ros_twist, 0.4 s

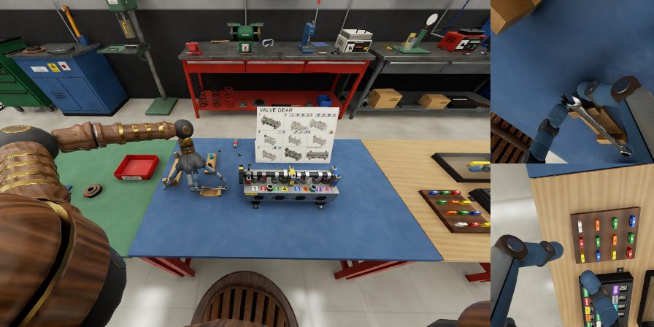R 500 -796 257, 0 0 -100, 74 -67 0, 39, tips 0 -29 179, 145 0 158, 0 29 178, -140 0 163. L 508 330 28, -40 -13 -91, 86 27 -43, 25, tips 0 22 179, 142 0 161, 0 -22 179, -146 0 157. Base. Head 10 48. Camera 112 12 701, 65 12 -75, 18 -98 0

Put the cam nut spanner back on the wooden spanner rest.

right_twist: {linear: {x: 0.000, y: 0.000, z: 0.000}, angular: {x: 0.00, y: 0.00, z: 0.00}}
right_gripper: {position: 0.039}
right_thumb: {thumb_x: 0.000, thumb_y: 0.000, thumb_z: 0.000}
right_index: {index_x: 0.000, index_y: 0.000, index_z: 0.000}
right_middle: {middle_x: 0.000, middle_y: 0.000, middle_z: 0.000}
right_ring: {ring_x: 0.000, ring_y: 0.000, ring_z: 0.000}
left_twist: {linear: {x: -0.005, y: -0.001, z: -0.004}, angular: {x: 0.00, y: 0.00, z: 0.00}}
left_gripper: {position: 0.025}
left_thumb: {thumb_x: 0.000, thumb_y: 0.000, thumb_z: 0.000}
left_index: {index_x: 0.000, index_y: 0.000, index_z: 0.000}
left_middle: {middle_x: 0.000, middle_y: 0.000, middle_z: 0.000}
left_ring: {ring_x: 0.000, ring_y: 0.000, ring_z: 0.000}
cmd_vel: {linear: {x: 0.000, y: 0.000}, angular: {z: 0.000}}
head: {pan: 0.00, tilt: 0.00}
